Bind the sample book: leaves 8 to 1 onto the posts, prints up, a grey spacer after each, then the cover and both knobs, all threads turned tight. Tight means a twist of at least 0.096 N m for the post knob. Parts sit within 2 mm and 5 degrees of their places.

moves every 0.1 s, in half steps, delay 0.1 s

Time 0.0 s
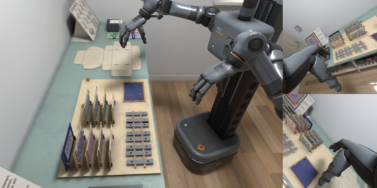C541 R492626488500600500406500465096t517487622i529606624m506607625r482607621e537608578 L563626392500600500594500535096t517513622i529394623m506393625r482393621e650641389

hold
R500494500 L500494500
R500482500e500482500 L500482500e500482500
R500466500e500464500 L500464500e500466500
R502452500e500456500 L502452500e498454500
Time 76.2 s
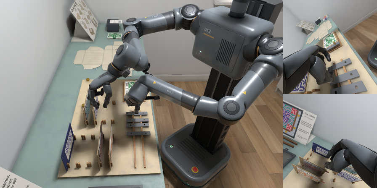C541 R464646391501596472400499494013t517532624i525562625m506562625r487540567e492611497 L498689424498600500523500403013t517474608i526433609m506457575r487460566e586633372

R530542501 L512500389
R532554501 L512500390
R526562500 L512506390498498500500
R514564500 L512516390
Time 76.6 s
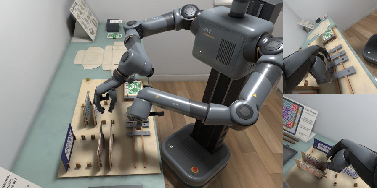C541 R470657392501596473400500495013t517532624i525562625m506562625r487540567e493617497 L500690399499600499524500403013t517474608i526433609m506457575r487460566e591630366

R504564501 L509530406
R500564500e506518501 L507544434
R498564502 L504544464
R500562502 L502528486
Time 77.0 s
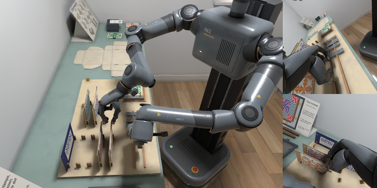C541 R471669391501596473400500495013t517532624i525562625m506562625r487540567e495622497 L502697384499600499524500403013t517474608i526433609m506457575r487460566e591631367

R500550502t500506500i499494500m500495500 L500512498
R502528500500500500500
R502514500t500506500i499493500m500495500
Rt500505500i499494500m500495500
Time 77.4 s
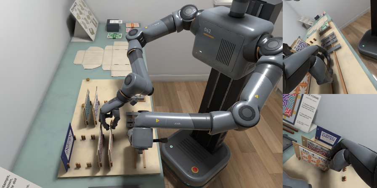C541 R471678392501596473400500495004t517537624i524557625m506558625r487540567e496626497 L502699383499600499524499403013t517474608i526433609m506457575r487460566e590631367

Rt500501500i500498499m500495500
Rt500503499i500496499m500499500
Rt501514495i499492497m500496497r500500499
Rt503524490i499487495m500492495r500500497
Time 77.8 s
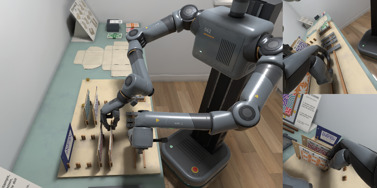C541 R471678392501596473400500495001t517537624i524555626m506555625r487540567e496626497 L502699383499600499524499403013t517474608i526433609m506457575r487460566e590631367

R500492500t504530486i499483493m500488493
R500476500r500500497
R500454500r500500497
R500432500i499483492r500500497e488468502
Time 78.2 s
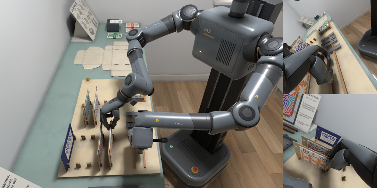C541 R471675392501596473400500495000t516539623i524554626m506555624r487540563e495624497 L502699383499600499524499403013t517474608i526433609m506457575r487460566e590631367

R500432500r500500497
R502456500
R500482500r500501497
hold
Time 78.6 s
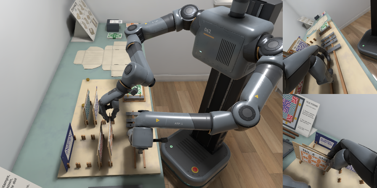C541 R471664392501596473400500495000t516539623i524554625m506555624r487540560e494620498 L502699383499600499524499403013t517474608i526433609m506457575r487460566e590631367

R500500500
Rr500501499
hold
hold
R499494506501500494500 L499500508
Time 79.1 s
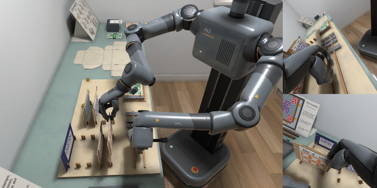C541 R471664392501596473400500495000t516539623i524554625m506555624r487542557e494620497 L502699383499600499524499403013t517474608i526433609m506457575r487460566e590631367

R497488518502500488500 L499500518
R494484548503502480500 L498500536e500500500
R491486580503502470500 L498500550
R488490597504502464500 L496498558
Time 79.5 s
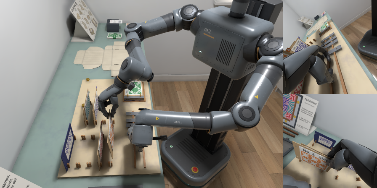C541 R470661401516595475401515496000t516539623i524554625m506555624r487542557e493617506 L501699390499600499524499403013t517474608i526433609m506457575r487460566e591632367

R487496605506502463500 L496500560500500498500
R486500607506502463500e506472586 L495500554
R488502608507502461500 L497500544
R488500608507504461500 L498500526
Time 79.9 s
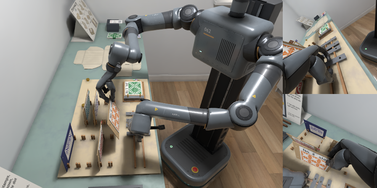C541 R469661422538590477408539499000t516539623i524554625m506555624r487542557e494612525 L501699401500600499524499403013t517474608i526433609m506457575r487460566e590634369

R488500608506504463500 L500500510
R488502608506502463500
R488502608505502460500
R488502608505502460500
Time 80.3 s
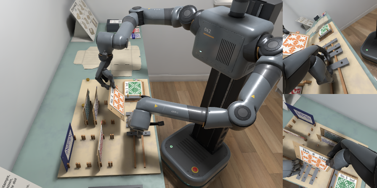C541 R467661445561576479423563503000t516539623i524554625m506555624r487542557e498607539 L501699403500600499524499403013t517474608i526433609m506457575r487460566e590634370

R492502608506502463500
R502504610506502463500 L500498500
R514506610506502463500
R522510611506502463500
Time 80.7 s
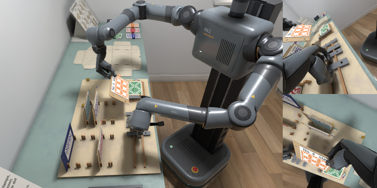C541 R469661472582554480447584508000t516540623i524554625m506555624r487542557e503602548 L501699403500600499524499403013t517474608i526433609m506457575r487460566e590634370

R524520609506502463500
R526540602506502463500
R526560589506502463500t506528487i499482492r500501499
R528574561504502462500e495538491
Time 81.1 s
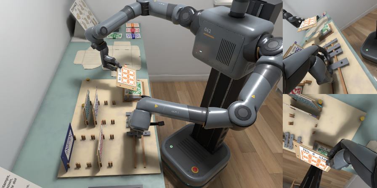C541 R474667491592533479469594512000t516540623i524554625m506555624r487542557e507602552 L501699403500600499524499403013t517474608i526433609m506457575r487460566e590634370

R531576532504502464500
R524560512504502474500
R515538505505500485500
R508516501
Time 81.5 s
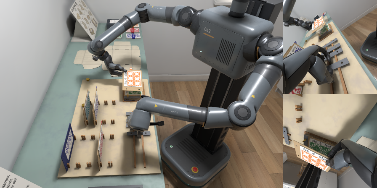C541 R480681498597511478493599515000t517539623i524554625m506554624r486543556e505611548 L500699403500600499524499403013t517474608i526433609m506457575r487460566e590634370

hold
R500500500500500500500
hold
hold
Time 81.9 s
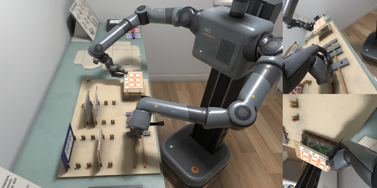C541 R480681498597510479493599515000t517539623i524554625m506554624r486543556e505612548 L501699403500600499524499403013t517474608i526433609m506457575r487460566e590634370

hold
R502506500502500498500 L500502500
R504512501507502497500 L500506500500500502500
R504516501507502497500 L500514500
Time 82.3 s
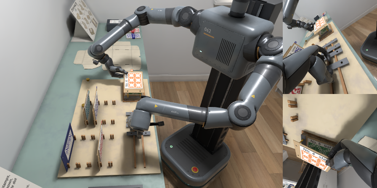C541 R481683498597509478495598519000t517539623i524554625m506554624r486543556e505613547 L500700403499600499524499403013t517474608i526433609m506457575r487460566e590634370

R502516500 L502522500
R500514498500500498500 L502520502
R500512500 L500512500t500497500i500503500
R500512500 L498506500t500495500i499505500
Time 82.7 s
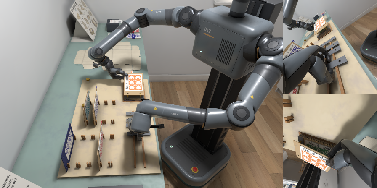C541 R481686498597508478496598519000t517539623i524554625m506554624r486543556e504615546 L501704403499600499524499403012t517473608i526434609m506457575r487460566e590635371

R502514500 Li499505500
R502518500 Lt500499500
R500520502 Lt501500499i500502499m500500499
R500512502 Lt501498498i500504498m500500497r500500497
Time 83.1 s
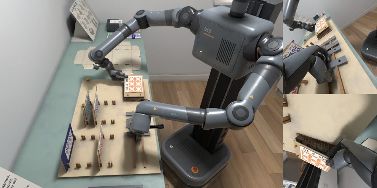C541 R481690499597508478496598519000t517539623i524554625m506555624r486543556e504617545 L500704403499600499524499403008t517471608i525437609m506457574r487460566e589635371

Lt501497498
Lt501495498i500505498m500500497r500500497
Lm500500497r500500497
R500500500 Lm500500497r500500497
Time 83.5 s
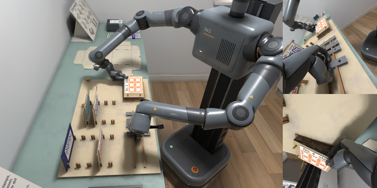C541 R481690499597509478496598519000t517539623i524554625m506554624r486543556e504618545 L500704403499600499524499403007t517471607i525439609m506456571r487460562e589635371

Lt500497500i500503499m500500497r500500497
Rt503521491i499486494m500492496 Lm500500497r500499498
Rt501507498i500495499m500497499 L502500500
R500498500t500499500i500501500m500501500 L502496500
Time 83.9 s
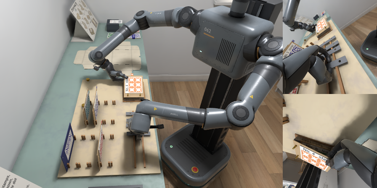C541 R481690499597509478496598519000t517538624i524555626m506555624r486543556e504618545 L501703403499600499524499403006t517470607i525439609m506456567r487459559e590635371

R500496500t500499500i500501500m500501500 L500490500t501496499i500504499m500499499r500499499
R499496504t500499500i500503500m500502500 L500482500
R500496514t500499500m500502500 L500470500
R499496528t500495499i501507499m500506499r500499502 L500462500t501495498i500505498m500500499
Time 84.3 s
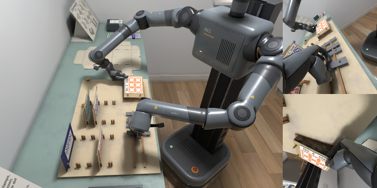C541 R481690500597508478496598519004t517537624i524558626m506557624r486543556e505617545 L501700403499600499524499403006t517470608i525439609m506456566r487458559e590634370

R499496544500500502500t500495500m500506500r500499505 L500460502
R499494555499500504500t500496500i500504499r500499505 L501460508m500500498r500499498
R499480544498500512500m500501501r500499505 L498466524e495486493
R498466524496498522500i500499500m500499500r500499505 L494472546
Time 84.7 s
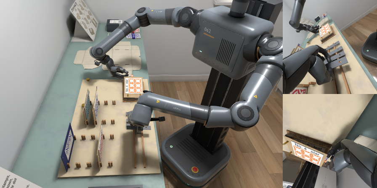C541 R480687510597513478491598518014t517532624i525563625m506563625r487541562e507612551 L500692406499600499524499403006t517470608i525439609m506455564r486457557e590632368

R492454499497496530500m500499500r500499505 L492482574
R484448477496496534500 L491492594
R471444457494496536500 L487498605
R460446445494496536500 L486498609502500500500
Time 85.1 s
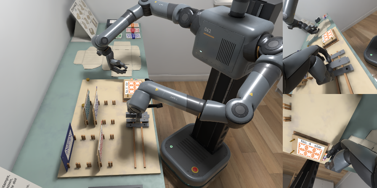C541 R476677506591536480467593515014t517532624i525562625m506562625r487540567e510598557 L498689425499600499524499403007t517470608i525439609m506456564r486457557e585633373

R457450440494496536500 L486500609
R457458440494498536500 L486500609
R459472439494498536500 L488500610500500500500e462498548
R459484439494496537500 L488500608
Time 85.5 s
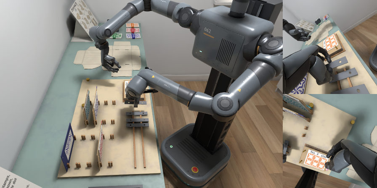C541 R466669492579558481442581510014t517532624i525562625m506562624r487540567e510594556 L496689449499600500524500403007t517470608i525439609m506456564r486457557e577634383

R459492439492496537500 L489504593502500500500
R459496441492498535500 L492506576
R459498439494498536500 L494506548
R461498439494496536500 L498508522
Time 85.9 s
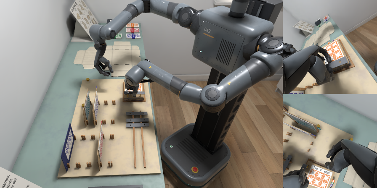C541 R455669477558579480420560503014t517532624i525562625m506562624r487540567e508597554 L494690467499600500524501403007t517470608i525439609m506455564r486457557e572634393

R461498439494496536500 L499506506
R461500441494498537500e486516484
R461500441494498537500e487522482
R461500441494498537500e487534480
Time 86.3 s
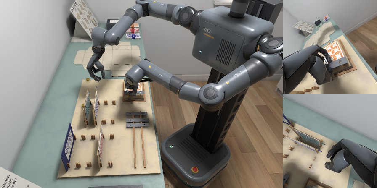C541 R445668464535591478407536499014t517532624i525562625m506562624r487540567e505602550 L493690467499600501524501403007t517470608i525439609m506455564r486457557e571634394

R461504441494496537500e487536478
R461508441494496536500
R464512445494498536500
R469514452494498534500
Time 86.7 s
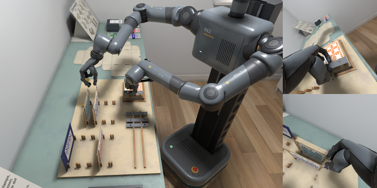C541 R436670451511596474401510495014t517532624i525562625m506562624r487540567e502610544 L493691467499600501524501403007t517470608i525439609m506455564r486457557e572634394

R483514471496498524500
R494510487498500514500
hold
R500502500
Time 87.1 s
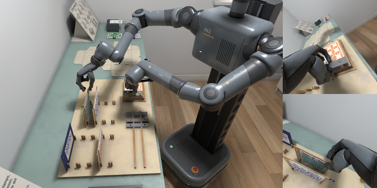C541 R434671448502596473400501495014t517532624i525562625m506562624r487540567e502615542 L493691467499600501524501403007t517470608i525439609m506455564r486457557e572634394

hold
hold
hold
R500506500500498502500 L500502500498498498500
R500514500 L500504500499498496500
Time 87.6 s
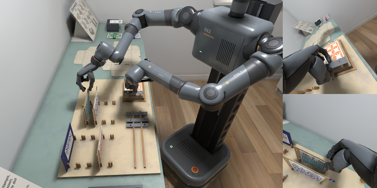C541 R434672448502596473400500494014t517532624i525562625m506562624r487540567e502615543 L493691467500600500524500403007t517470608i525439609m506455564r486457557e571634394

R500526500 L500506498499498496500
R500536500t500503500i500497500m500497500 L500508498
R500534500t500505500i500495500m500495500 L500510498
R502522500500500502500t500505500i499494500m500495500 L500510500
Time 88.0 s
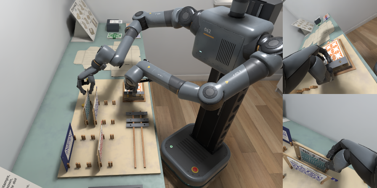C541 R434679448502596473400500494007t517535624i525559625m506559625r487540567e503619542 L493693466502600500525499403007t517470608i525439609m506455564r486457557e571634395

Rt500505500i499494500m500495500 L500510500
R500502500t500505500i499494500m500495500 L502512500
R500500500t500500499i500496500m500495500 L502518500
Rt501507497i500496498m500498498 L500522500
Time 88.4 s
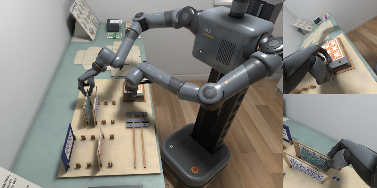C541 R434679448501596473400499494002t517536624i524554626m506555625r487540567e503619542 L494696467501600500525499403007t517470608i525439609m506455564r486457557e571635396

Rt502518493i499492496m500494496r500500497 L500516500
R500500500t504528488i499488494m500490494 L500506500
R500492500t504528488i499486494m500489494r500500497
R500478500m500488494r500500497
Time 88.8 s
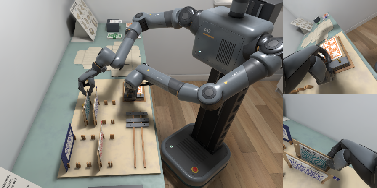C541 R434679448501596473400499494000t517539623i524554625m506554624r487540564e503619542 L493698467501600500525499403007t517470608i525439609m506455564r486457557e572636397

R500448500r500500497
R502420500r500500497e494454511
R502400500r500500497
R502398500
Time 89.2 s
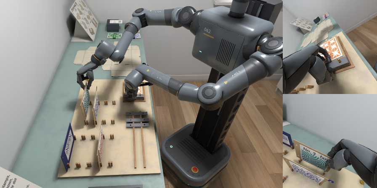C541 R434661449501596473400499494000t517539623i524555625m506554624r487541559e502611544 L493698467501600500525499403007t517470608i525439609m506455564r486457557e572636397

R502410498i499485493r500501498
R500426498
R500456500
R500482500r500501498
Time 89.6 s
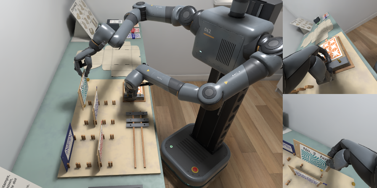C541 R435648448501596473400499494000t517539623i524554625m506554624r487542558e501605544 L493698467501600500525499403007t517470608i525439609m506455564r486457557e572636397

hold
hold
hold
R500494502501500494500 Lt500497499i500502499
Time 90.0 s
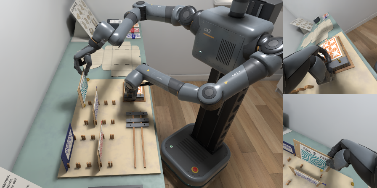C541 R434648449502596473400500494000t517539623i524554625m506554624r486542556e501604544 L493698467501600500525499403007t517470608i525439609m506455564r486457557e572636397

R499488508502502488500 Lt501500500i500501500
R494486521503502480500 Lt500501500i500499500
R492488535505502470500 Lt500502500i500498500
R493490543504504464500 L500496500t500503500i500497500
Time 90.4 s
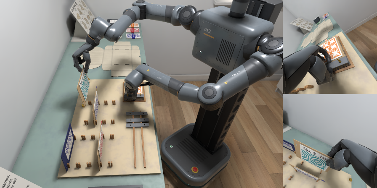C541 R434645453515596475401515495000t517539623i524555625m506554624r486542556e501602544 L493698467501600500525499403008t517471608i525439609m506455564r486457557e572636397

R493496545504504462500 L500490500t500504500i500497500
R494500546506502463500 L500474500t500502500i500496500m500501505r500502504
R502502547506502463500 L501462496m500500506r500501505
R522500548506502463500 L504464476m500500506r500501505
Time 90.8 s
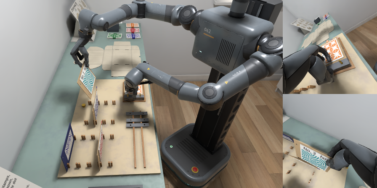C541 R435645465545587478411546499000t517539623i524555625m506554624r486542556e499600542 L494692466501600500525499403013t517474608i526434609m506456569r487459561e571635395

R542502550506502463500 L507474448m500500506r500501505
R553502549506504463500e509482520 L511486419r500501505
R557502548506504464500e513476520 L515496399500500502500m500500503
R559502548506502464500e514482523 L516500389e539496435
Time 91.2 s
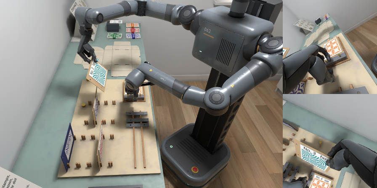C541 R446645474564574479425566503000t517539623i524555625m506554624r486542556e502597545 L495689450500600499525499403013t517474608i526434609m506456574r487460566e577634384

R559504548506502464500 L516500389r500500501e538492441
R557508550506502464500 L514504389500500500500e538494452
R559518550506502464500 L514516393500500502500e537498461
R560540553508504463500 L513532409
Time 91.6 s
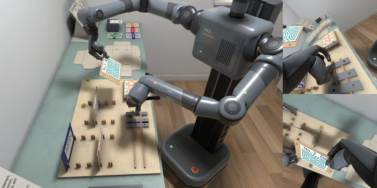C541 R459646485581555480445583507000t517539623i524555625m506554624r486542556e505593550 L498691426499600499525500403013t517474608i526434609m506456574r487460567e586633373

R560566553508504463500 L509544433
R557584548506502464500 L504540464
R554592543504502466500 L500524488
R553598535506502466500 L500512500
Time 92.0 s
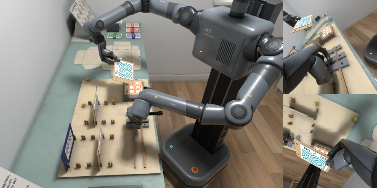C541 R472662495592533480469594512000t517539623i524555625m506554624r486542556e507597553 L499699416499600499525500403013t517474608i526434609m506456574r487460567e588635372

R549598524506502466500
R535584512505502470500
R518564503504502476500
R506538499502502486500
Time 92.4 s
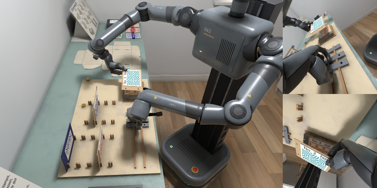C541 R480679498597512479492598515000t517539623i524555625m506554624r486542556e505610549 L499699416499600499525499403013t517474608i526434609m506456574r487460567e588635372

R502514500
R502502500
hold
R500500500
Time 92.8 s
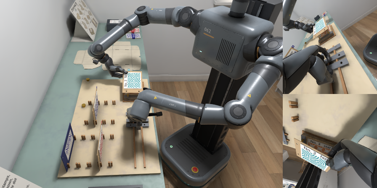C541 R481681498597510478494599516000t517539623i524555625m506554624r486542556e505612548 L500699416499600499525499403013t517474608i526434609m506456574r487460567e588635372

hold
hold
hold
R504502501500498500500 L500500500
R506504501502498498500 L498504500500502502500
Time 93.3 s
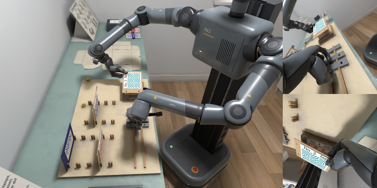C541 R481682498597510479493599516000t517539623i524555625m506554624r486542556e505612548 L499699416499600499525499403013t517474608i526434609m506456574r487460567e588635372

R506506499502498498500 L498512500
R504506499 L498520500
R504504501500498500500 L500516500
L500510498t500497500i500503500
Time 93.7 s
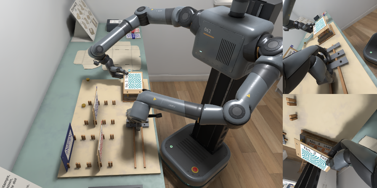C541 R482683498598510480494598517000t517539623i524555625m506554624r486542556e505613548 L499702416499600499524499403013t517474608i526434609m506456574r487460567e587636374

L501506494t500495500i499505500
L501508492
L501506492i499505500
L501506492t500502499i500501500
